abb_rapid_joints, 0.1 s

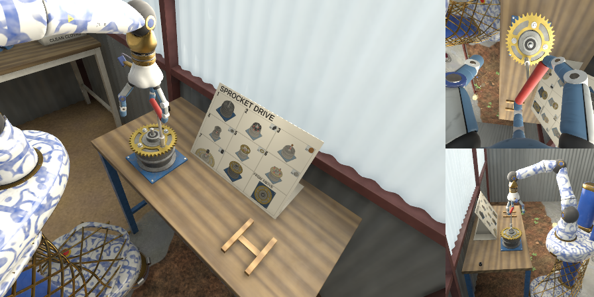R joints -62 -37 -98 105 -37 76 31, 266 -345 285, -2 4 -100, 56 -83 -5, 113, tips 0 -74 147, 52 21 149, -58 28 148. Torso joints 576. Base. Camera -305 -621 756, 69 6 -72, 15 -99 7
MoveAbsJ [-61.6,-37.2,-97.6,105.0,-36.9,75.8,30.5], vmax, fine, tool0;
g_MoveTo 113.2;
Set_thumb [0.0,-73.6,146.6];
Set_index [52.2,20.8,149.2];
Set_middle [-57.6,28.2,148.0];
Set_torso [575.7];
Set_base [0.0,0.0,0.0];

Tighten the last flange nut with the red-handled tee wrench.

MoveAbsJ [-61.7,-36.1,-98.6,105.1,-35.6,74.9,34.6], vmax, fine, tool0;
g_MoveTo 98.3;
Set_thumb [0.0,-73.7,146.5];
Set_index [26.9,19.3,148.0];
Set_middle [-28.0,19.9,147.6];
